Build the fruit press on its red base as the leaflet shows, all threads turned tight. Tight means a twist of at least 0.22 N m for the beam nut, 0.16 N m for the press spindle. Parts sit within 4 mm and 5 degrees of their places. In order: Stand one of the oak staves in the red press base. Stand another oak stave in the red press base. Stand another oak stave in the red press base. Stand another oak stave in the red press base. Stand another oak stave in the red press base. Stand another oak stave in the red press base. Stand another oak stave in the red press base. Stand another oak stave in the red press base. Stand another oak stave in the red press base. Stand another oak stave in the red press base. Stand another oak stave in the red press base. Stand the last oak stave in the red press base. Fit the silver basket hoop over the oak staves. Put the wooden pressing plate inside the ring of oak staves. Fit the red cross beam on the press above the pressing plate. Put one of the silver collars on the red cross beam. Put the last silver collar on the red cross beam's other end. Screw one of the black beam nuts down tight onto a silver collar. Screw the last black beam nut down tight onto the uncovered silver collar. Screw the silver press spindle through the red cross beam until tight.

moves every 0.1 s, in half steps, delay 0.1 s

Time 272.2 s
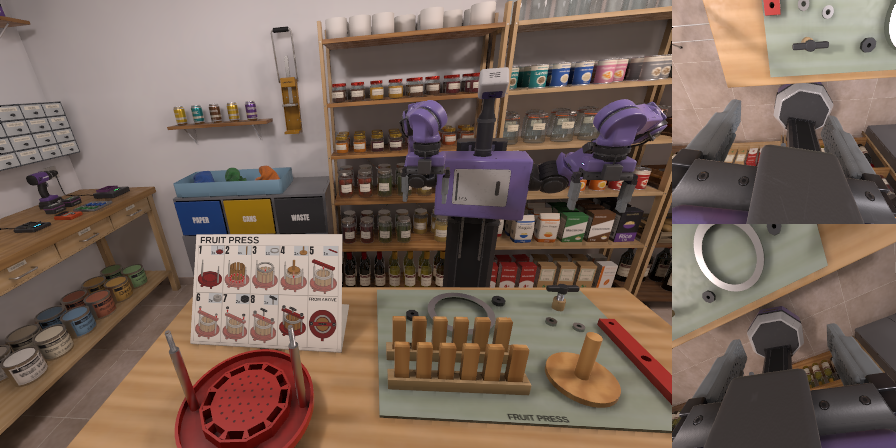C523 R558578461500600500406500535094e570533543 L663584441500600500406500535094e726542495

hold
R500496500 L500496500
R500486500e500488500 L500486500e500488500
R500474500e500472500 L500472500e500472500
R500458500e500456500 L500458502e500458500
R500448502e500452500 L500448502e500450502
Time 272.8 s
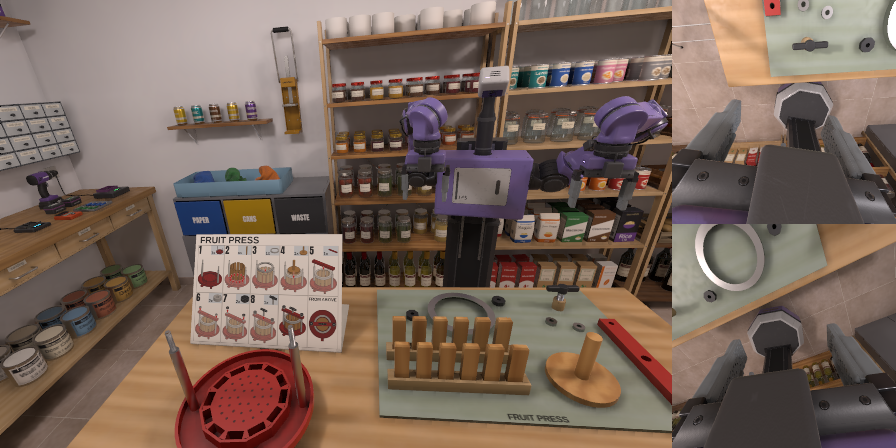C523 R558575460500600500406500535094e570531543 L663582441500600500406500535094e726539495

R500440502e500452498 L500440502e496448502
R500444500e500454498 L500444500e496450502
R500450500e500454498 L500450500e498452500
R500454500e500454500 L500454500e500452500
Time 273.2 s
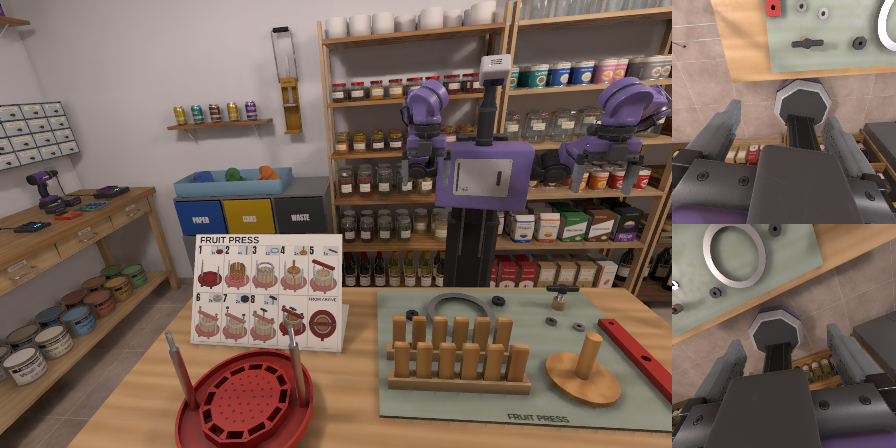C523 R558565461500600500406500535094e570522543 L663571441500600500406500535094e725530495

R500452500e500452500 L500452500e500452500
R500452500e500452500 L500452500e500452500
R500452500e500452500 L500452500e500452500
R500454500e500452500 L500454500e500452500
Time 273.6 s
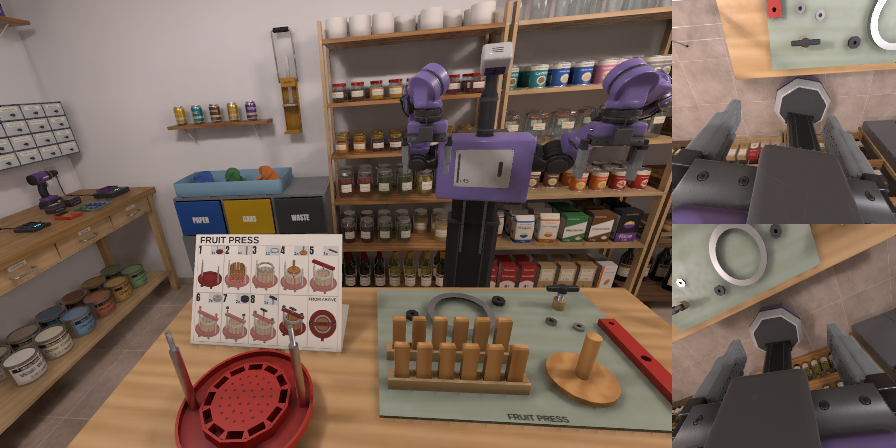C523 R558556461500600500406500535094e570513543 L663562441500600500406500535094e725521495

R500452500e500452500 L500452500e500452500
R500454500e500452500 L500452500e500452500
R500452500e500452500 L500452500e500452500
R500452502e500452500 L500454500e500452500
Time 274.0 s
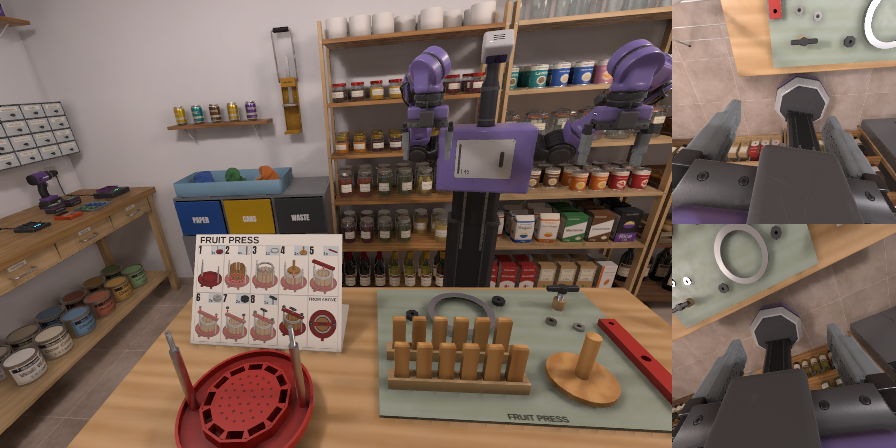C523 R558547461500600500406500535094e570504543 L663553441500600500406500535094e725512495

R500456502e500452502 L500458500e502456498
R500468500e500452502 L500468502e506460496
R500482500 L500482500
hold
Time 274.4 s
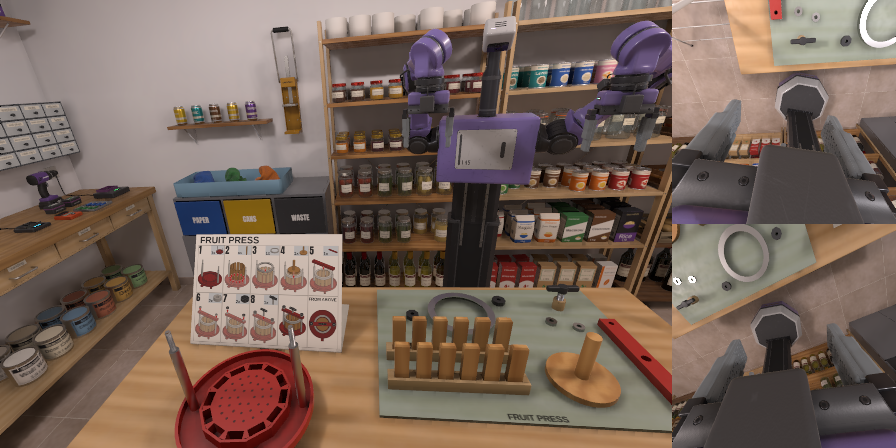C523 R558539461500600500406500535094e570495543 L663546441500600500406500535094e726503495

hold
L500498500
hold
hold
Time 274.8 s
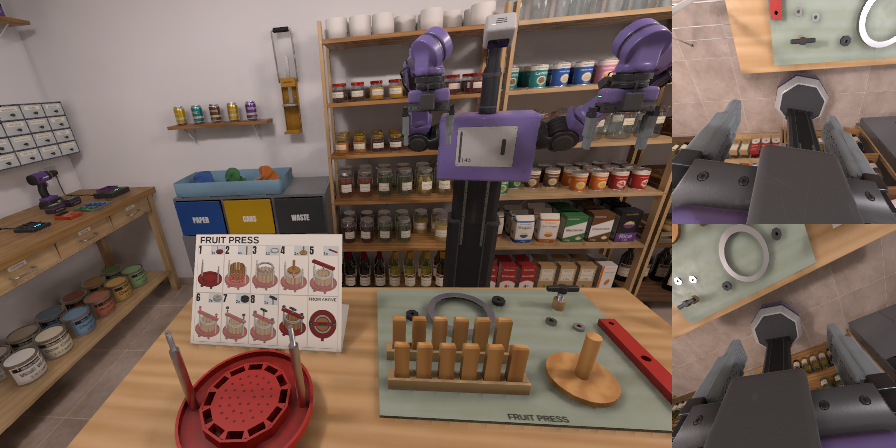C523 R558538461500600500406500535094e570493543 L663545441500600500406500535094e726502495

hold
B500500497
B500500491
B500500481
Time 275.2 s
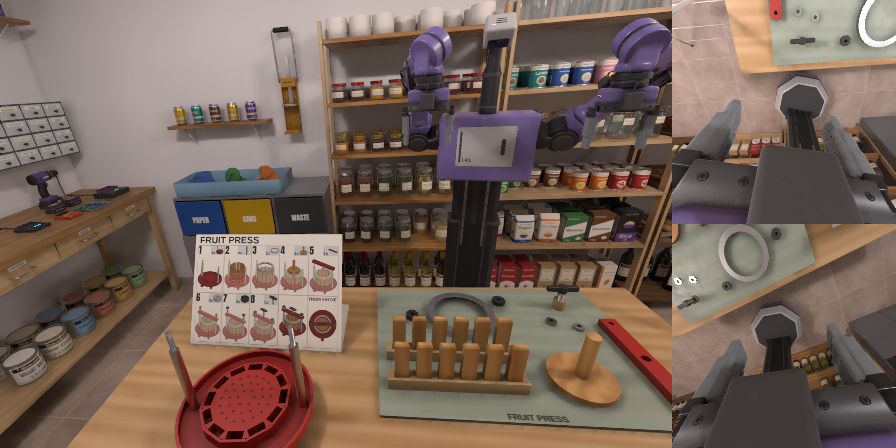C523 R557538461500600500407500536094e570493543 L662545441500600500407500536094e726502495

B500500472
R496500502 L494498502 B500500464
B500500456
R496500502 B500500449
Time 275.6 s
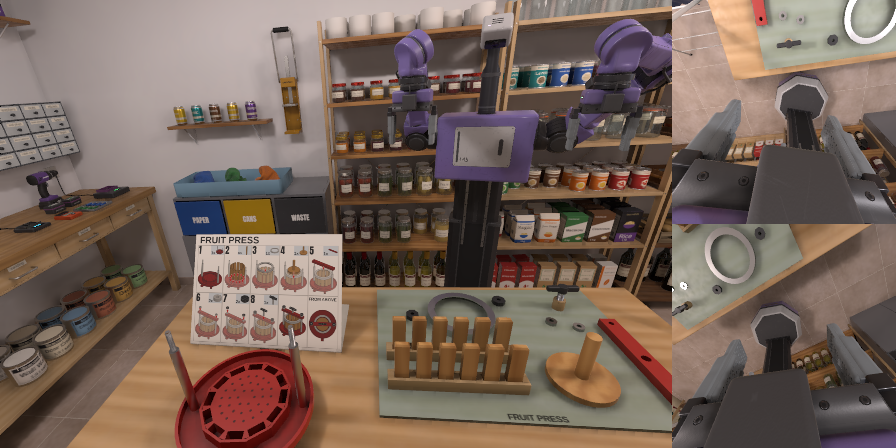C523 R547538469500600500410500544094e568493549 L650545440500600500410500544094e719502489

B500500442
R498500502 B500500436
L498500502 B500500430
B500500426
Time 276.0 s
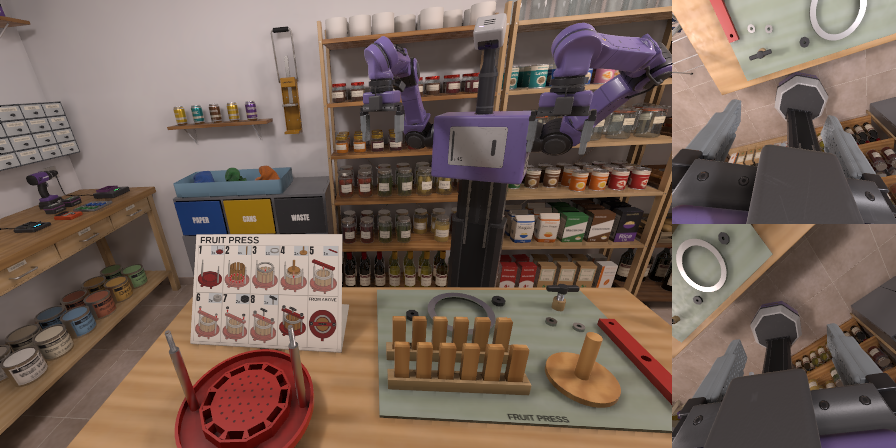C523 R530538489500600500419500559094e564493563 L626545442500600500419500559094e703502478

R498498504 B500500422
B500500419
B500500417
B500500416
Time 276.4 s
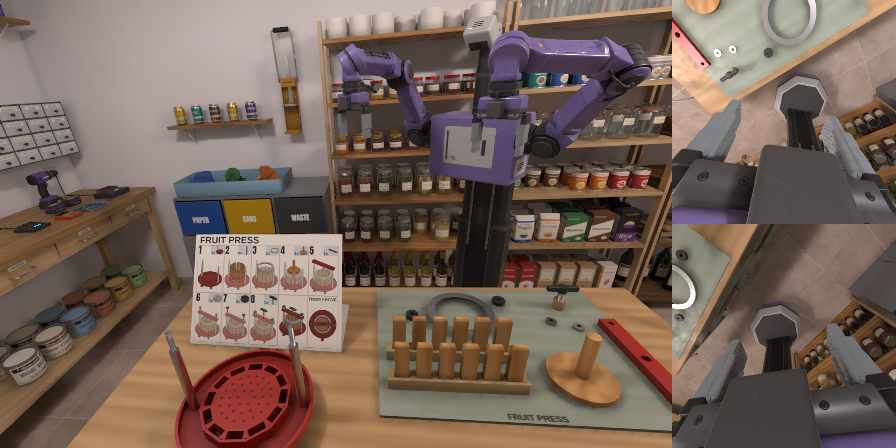C523 R512538519500600500435500576094e563493583 L594545451500600500435500576094e679502468

L500498500 B500500416
B500500417
B500500419
R502500500 B500500421
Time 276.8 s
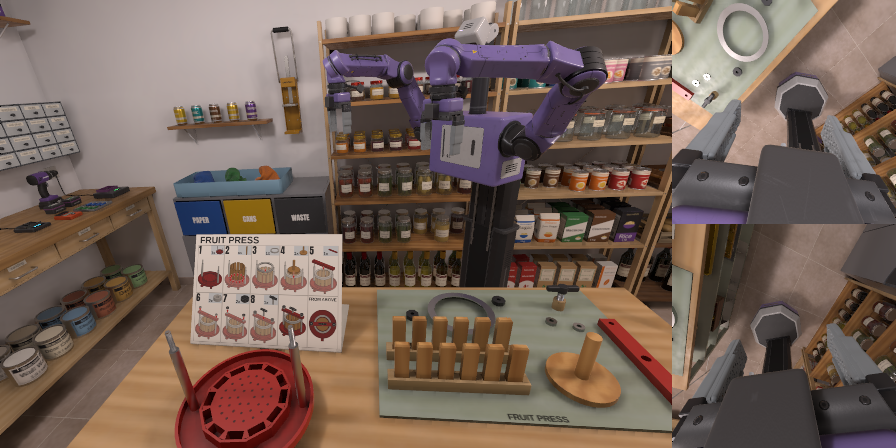C523 R501538554500600500456500590094e566493603 L564545467500600500456500590094e651502464

B500500425
B500500430
B500500436
B500500442
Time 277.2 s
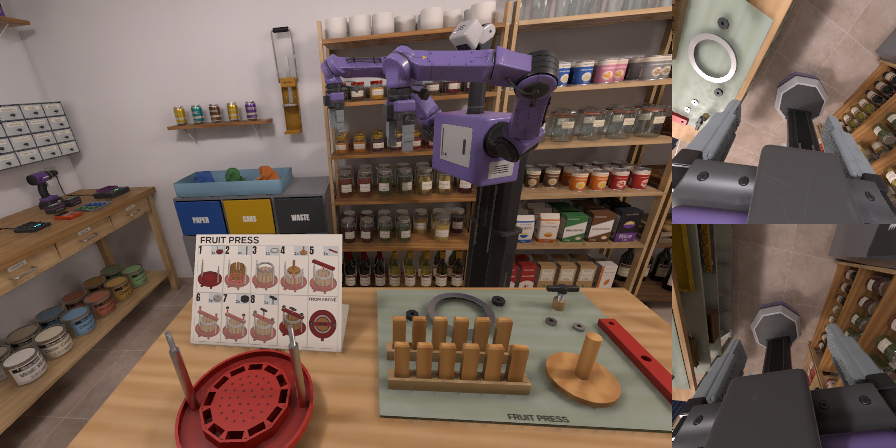C523 R500538586500600500476500597094e574493621 L542545488500600500476500597094e625502466

L502500498 B500500449
B500500456
L502500498 B500500464
R500498496 B500500472
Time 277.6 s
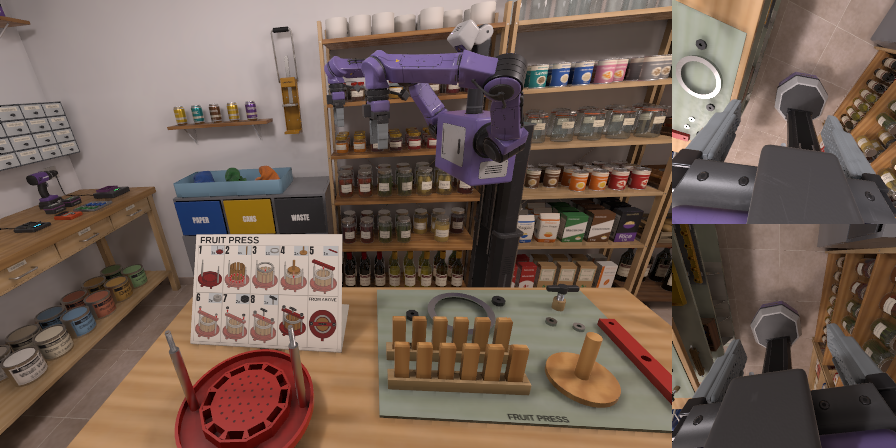C523 R503538608500600500491500600094e582493631 L530545504500600500491500600094e608502471

L502500498 B500500481
R500500496 L502500496 B500500490
R500500496 B502500497
B506500500
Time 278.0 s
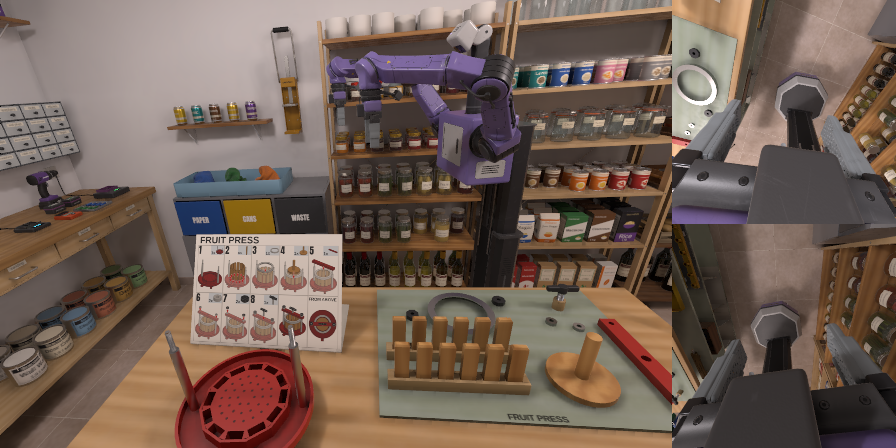C523 R504538615500600500496500600094e585493635 L527545510500600500496500600094e602502473

B513500500
B520500500
B528500499
B535500499
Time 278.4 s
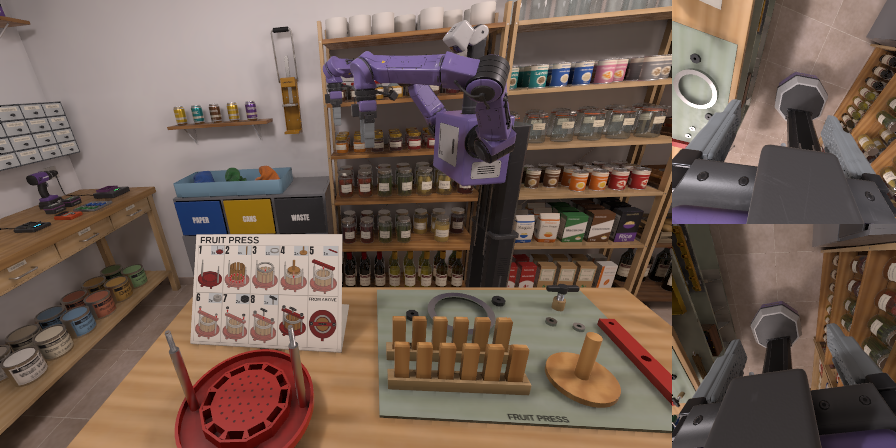C523 R499538614500600500496500600094e580493635 L522544509500600500496500600094e597502473

B541500499
B546500498
B552500498
B557500498
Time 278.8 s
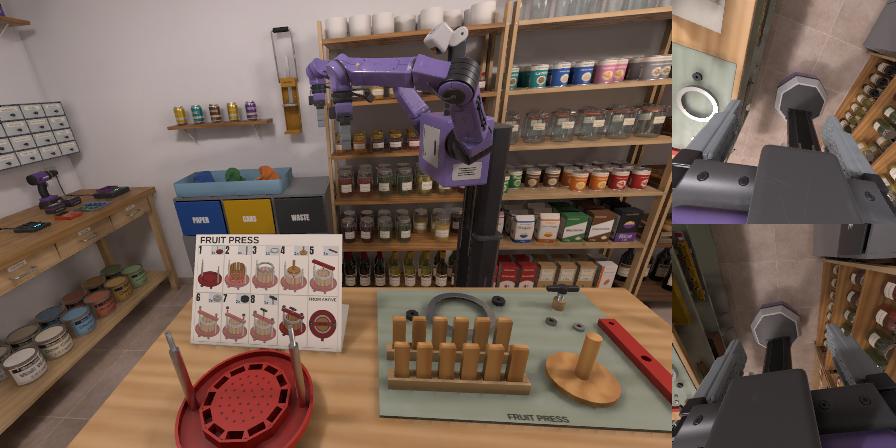C523 R480538614500600500496500600094e563493634 L503545509500600500496500600094e579502472

B561500498
B565500497
B568500497
B571500497
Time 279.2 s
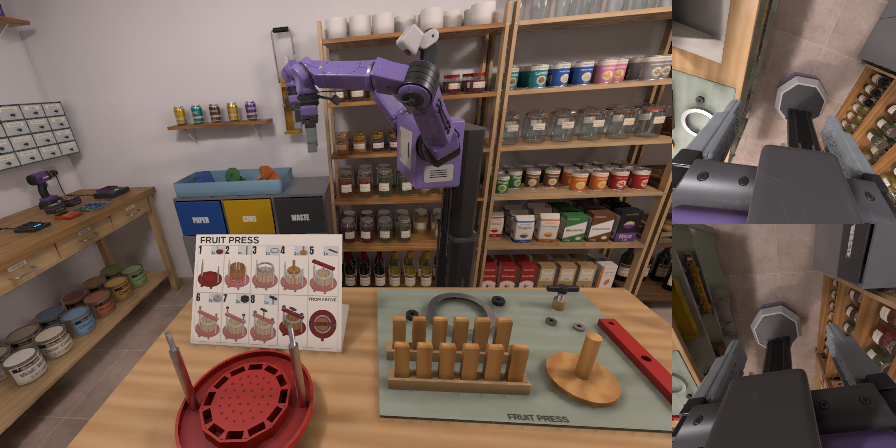C523 R454538614500600500497500600094e538493634 L476545509500600500497500600094e553502472

B572500497
B573500497
B574499497
B574499497
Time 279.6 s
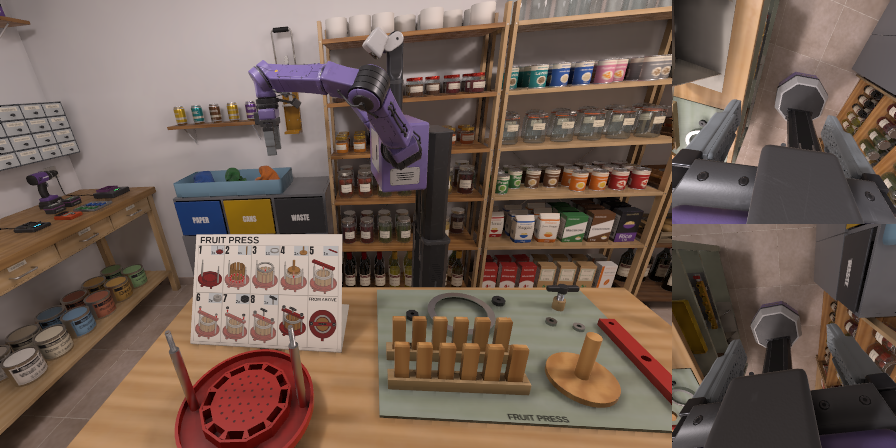C523 R423538614500600500498500600094e508493633 L444545509500600500498500600094e522502471

B572500498
B570500499
B568500498
B565500497
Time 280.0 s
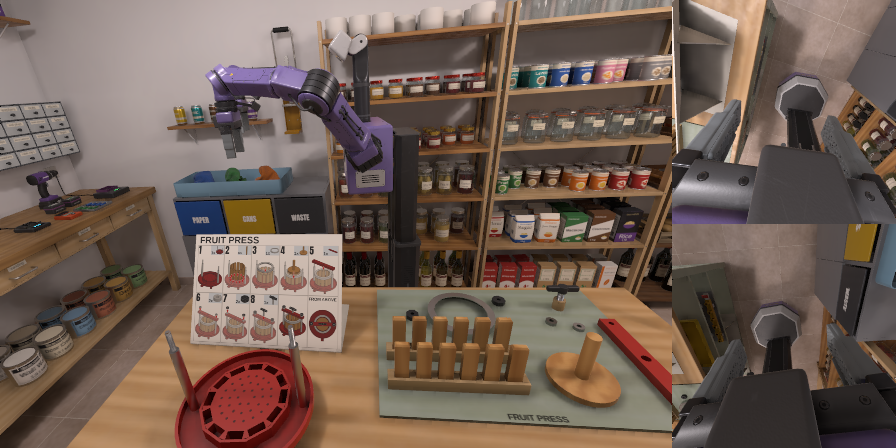C523 R392538615500600500498500600094e477493633 L412545510500600500498500600094e490502471

B561500498
B557500497
B552500498
B546500498
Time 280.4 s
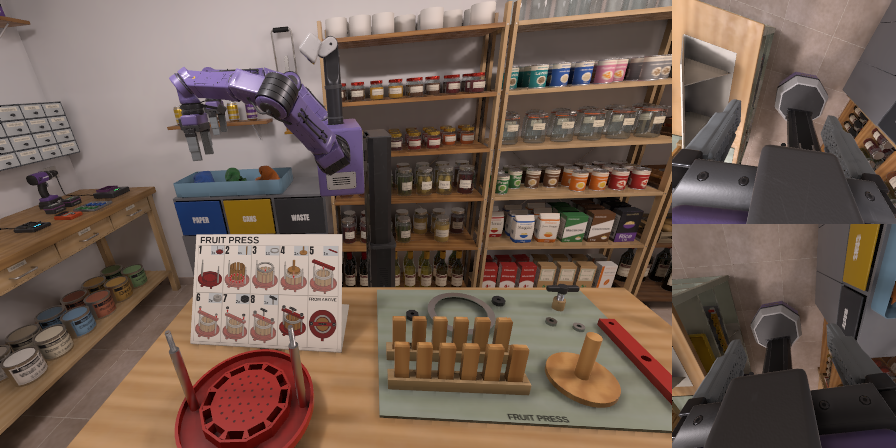C523 R367538615500600500499500600094e451493633 L386545510500600500499500600094e463502471

B540500498
B534500499
B527500499
B520500499
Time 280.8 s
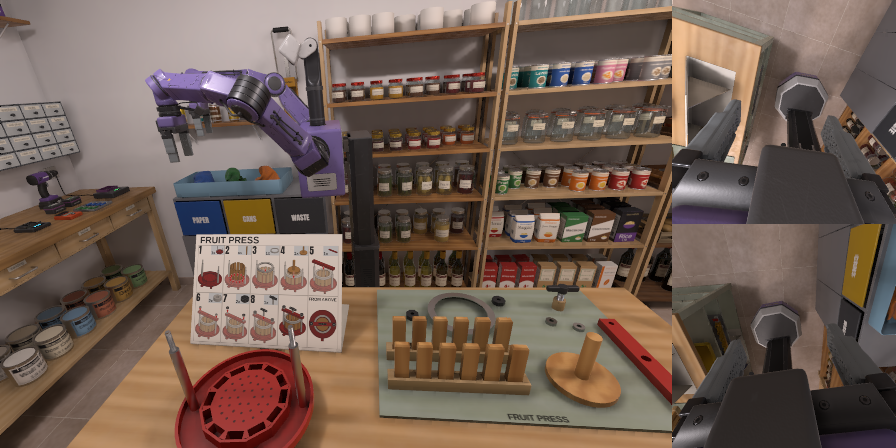C523 R350539616500600500499500600094e434493634 L370545510500600500499500600094e445502471

B514500499
hold
B501500504
B500500511
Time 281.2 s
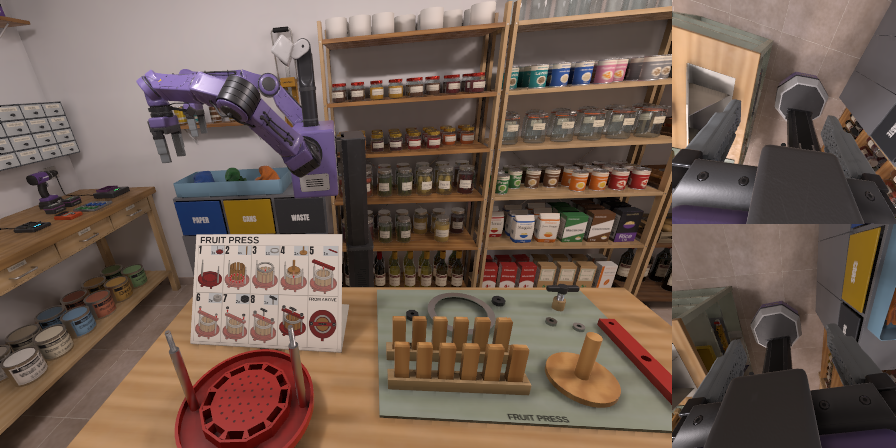C523 R345539616500600500500500600094e428493634 L364545511500600500500500600094e438502471

B501500520
R500500496 L500500496 B502500529
B502500538
B503500545
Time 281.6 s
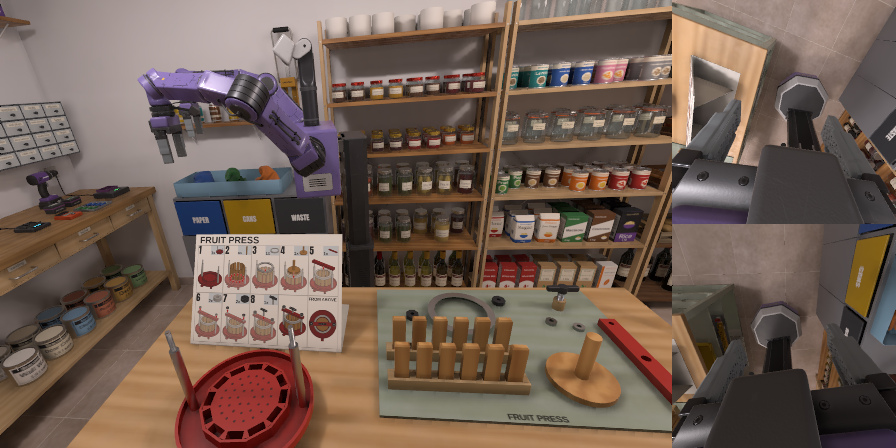C523 R343538607500600500493500600094e424493631 L369545503500600500493500600094e443502469

R500500496 L502500498 B503500552
B504500559
L504498498 B504500566
B504500571
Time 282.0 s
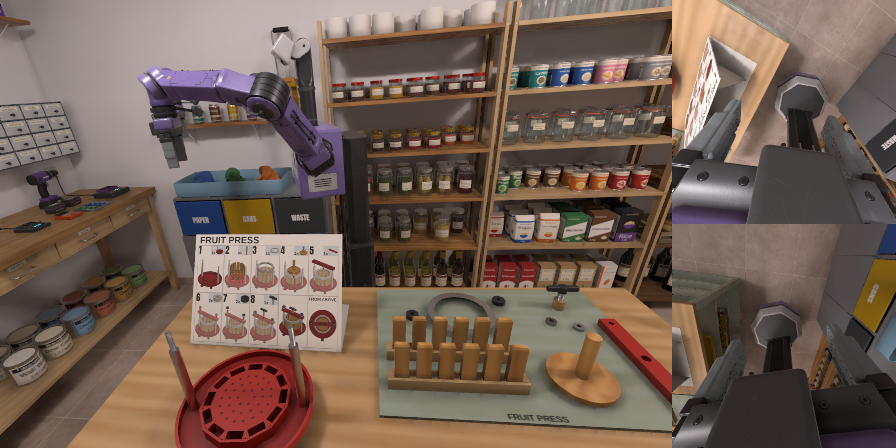C523 R338538583500600500477500597094e415493620 L381545484500600500477500597094e458502463

R500500498 B504500575
B505500578
R502498498 L502500500 B506500581
B505500584
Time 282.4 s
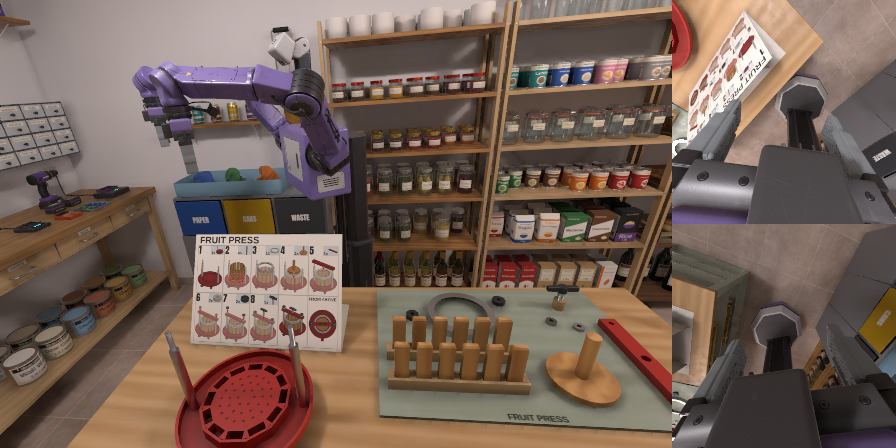C523 R338538549500600500456500590094e405493603 L402545462500600500456500590094e481502459

L502500500 B505500585
B505500584
B506500583
B505500581
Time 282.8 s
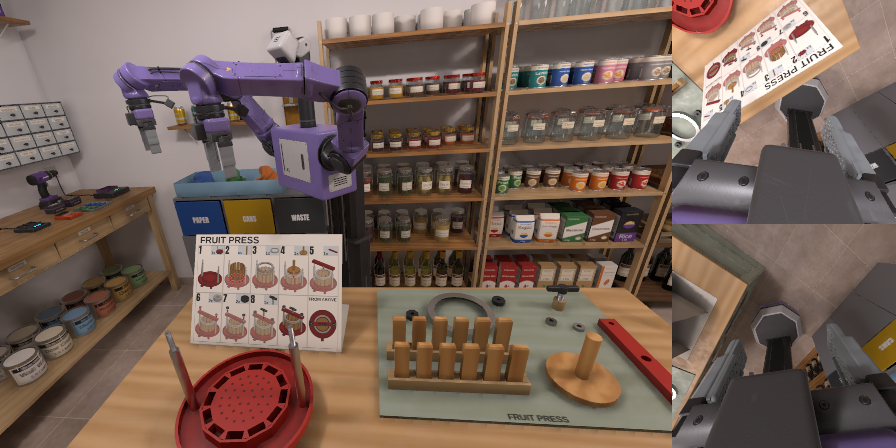C523 R347538512500600500435500576094e398493581 L430545444500600500435500576094e508502460

B505500578
B505500574
B505500569
R500500502 B504500564
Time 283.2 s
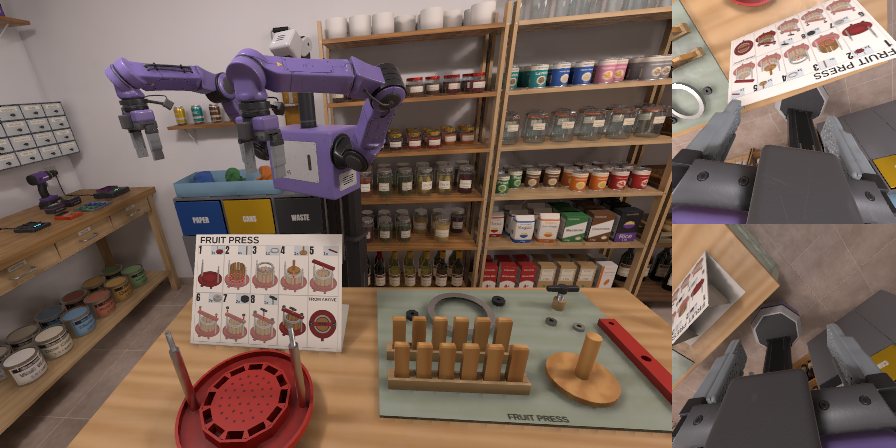C523 R363538482500600500420500560094e397493560 L459545434500600500420500560094e531502468

L498500502 B503500557
B503500550
R498498504 B503500542
B502500534
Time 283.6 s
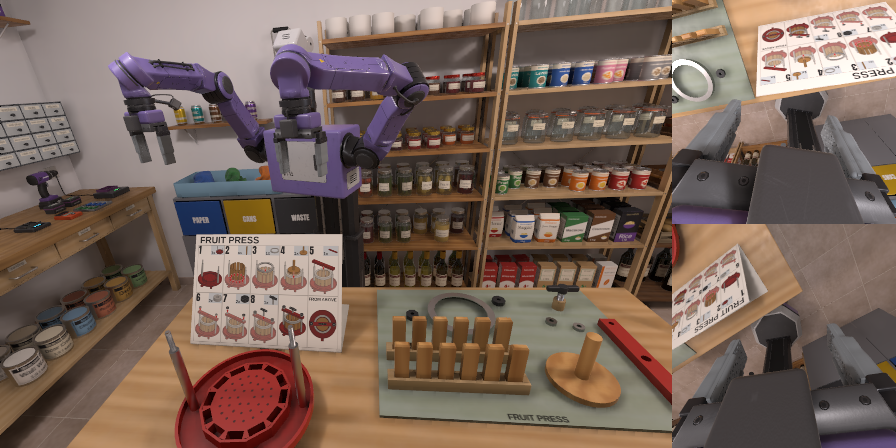C523 R378538462500600500411500546094e399493545 L480545431500600500411500546094e548502477

R496500502 B502500525
L496498502 B501500516
R496500502 B501500507
hold
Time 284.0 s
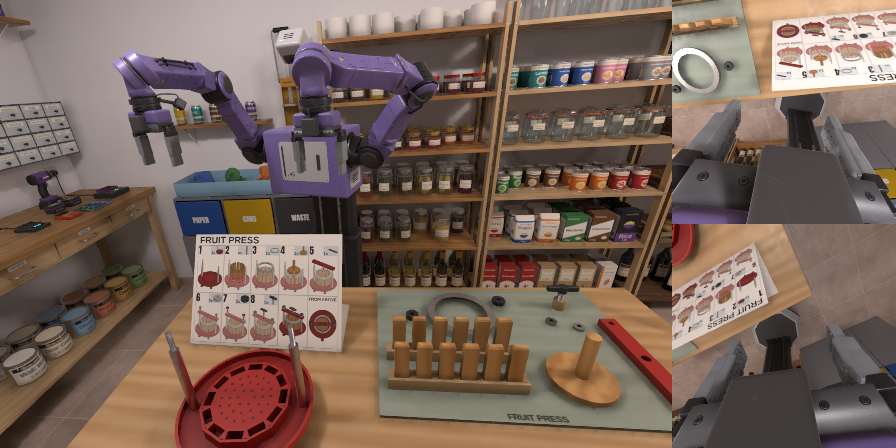C523 R385538455500600500408500540094e401493538 L489545431500600500408500540094e554502482

hold
L498500500
hold
hold
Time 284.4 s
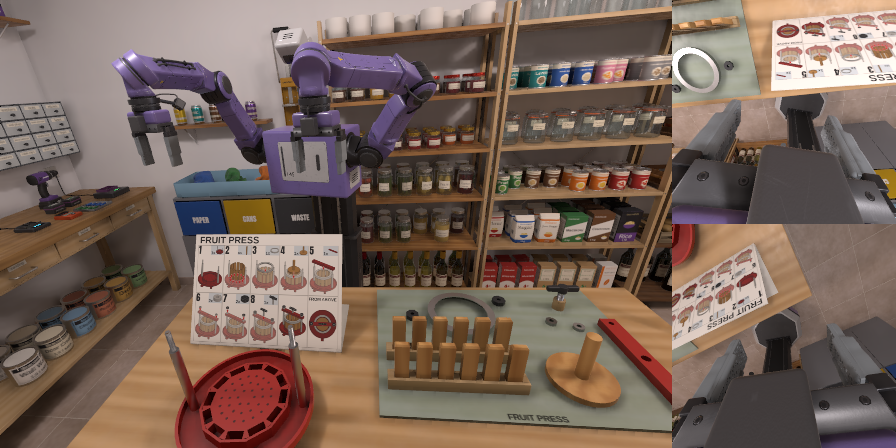C523 R384538456500600500408500540094e401493537 L489545431500600500408500540094e554502482

hold
R500500502
hold
hold
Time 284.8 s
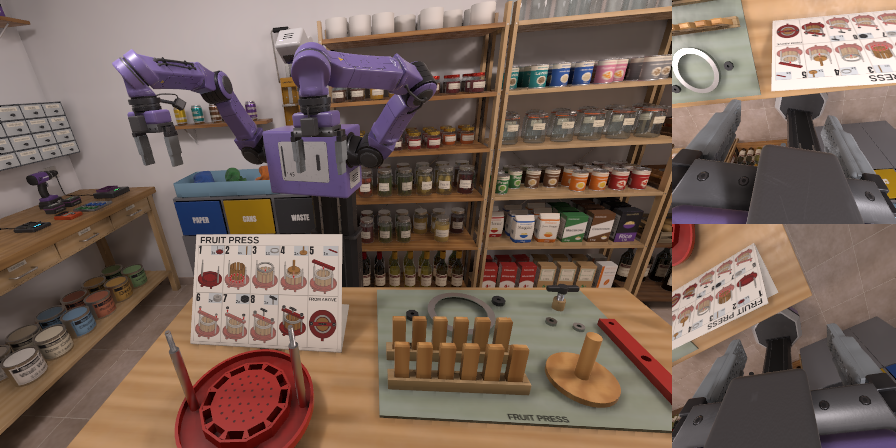C523 R385538456500600500408500540094e401493537 L489545431500600500408500540094e554502482

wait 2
B500500501
B501500505
B501500512
B502500521
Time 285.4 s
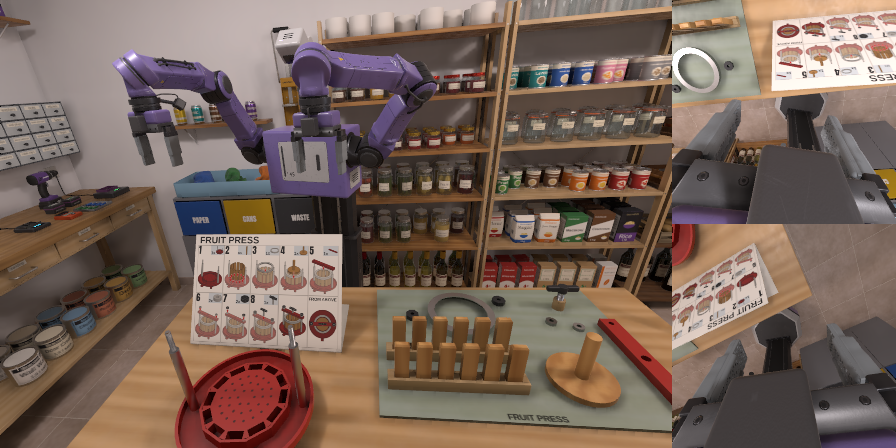C523 R385538455500600500408500539094e401493537 L489545431500600500408500539094e554502482

B503500528
R504500498 L504500500 B504500535
R504500498 B504500542
L502500500 B505500548
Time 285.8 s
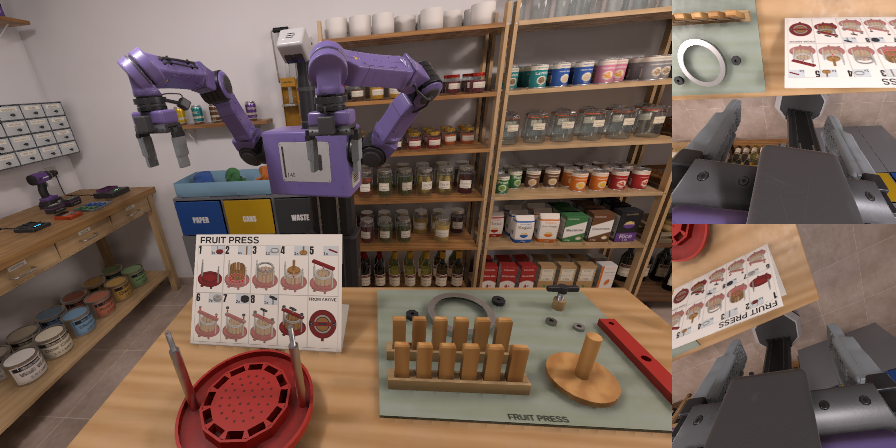C523 R393538447500600500405500532094e403493530 L499545431500600500405500532094e560502487

B506500554
R502498500 L502500500 B507500560
B507500565
L504500500 B508500569
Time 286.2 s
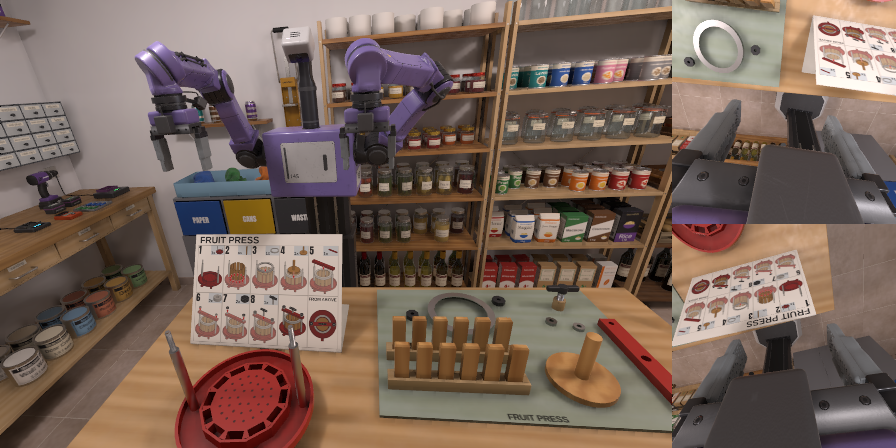C523 R413538433500600500401500517094e409493516 L520545434500600500401500517094e572502499

R502500500 B508501574
R502500500 B509501578
B509501581
B509501583
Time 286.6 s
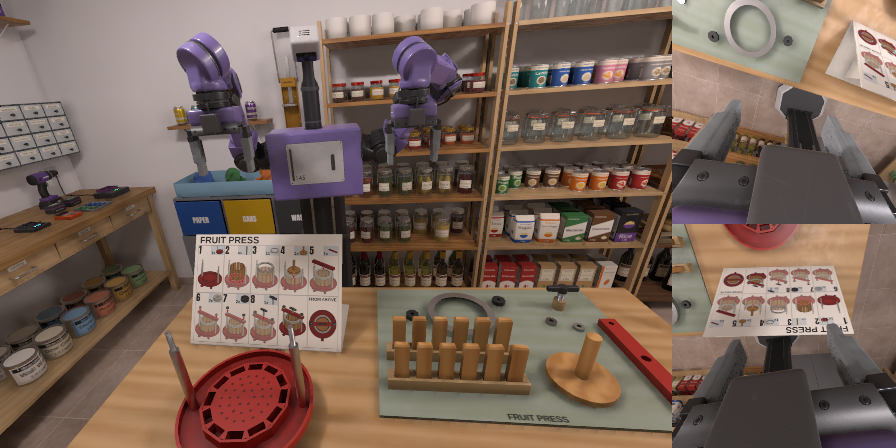C523 R443538418500600500400500495094e421493499 L547545442500600500400500495094e584502517

B509501585
B509501585
B510501586
L500500502 B510501586
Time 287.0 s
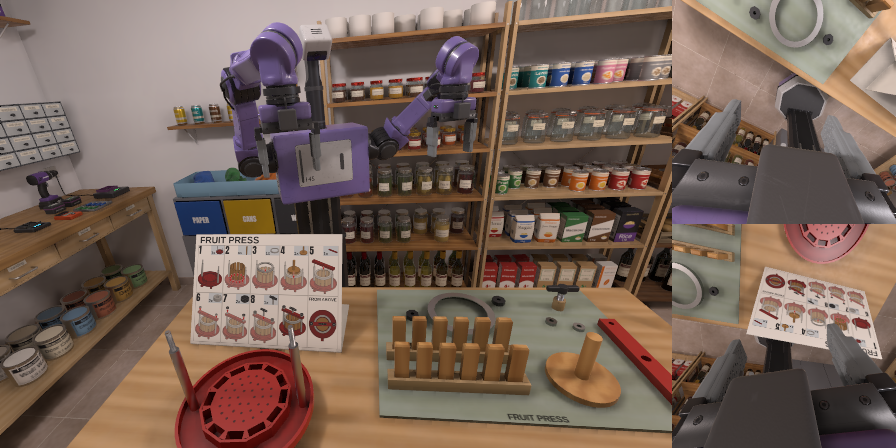C523 R480538410500600500404500471094e439493483 L575545459500600500404500471094e592502541

B509501586
B509501584
B509501581
B509501578
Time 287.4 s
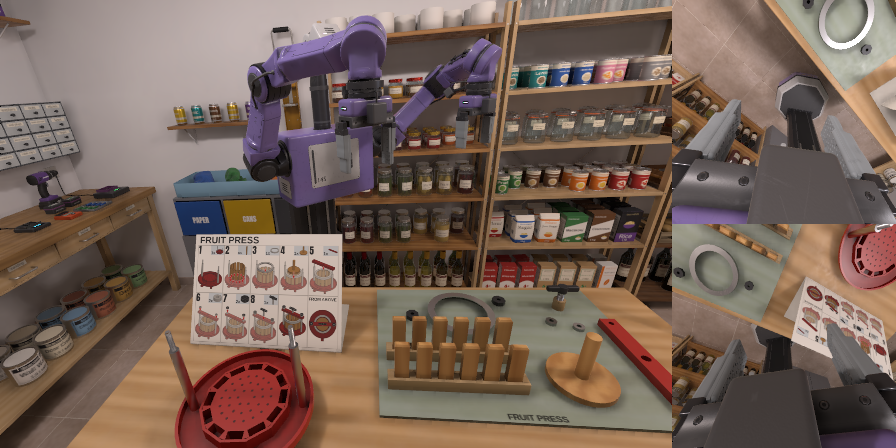C523 R519539412500600500415500448094e461493472 L599545483500600500415500448094e594502566

B508501575
B508501571
B507501566
B506501561
